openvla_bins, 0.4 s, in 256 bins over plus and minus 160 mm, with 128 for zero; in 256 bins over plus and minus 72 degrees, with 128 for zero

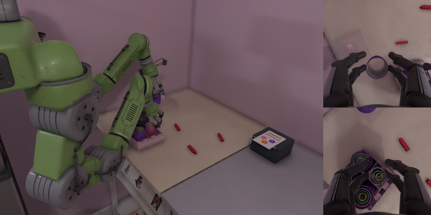R -48 62 1108, 11 55 83, 97 11 -20, 36, tips 18 -26 146, 18 26 146, -18 28 147, -18 -28 147. L -18 -84 1228, 33 80 50, 17 47 -87, 50, tips 18 33 147, 18 -33 147, -18 -33 147, -18 34 147. Base. Camera 654, 1 -88 -47

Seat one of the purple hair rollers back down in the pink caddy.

130 129 127 128 128 128 73 128 128 128 128 128 128 128 127 127 128 130 127 128 128 128 128 128 128 102 128 128 128 128 128 128 128 128 128 128 128 128 128 128 128
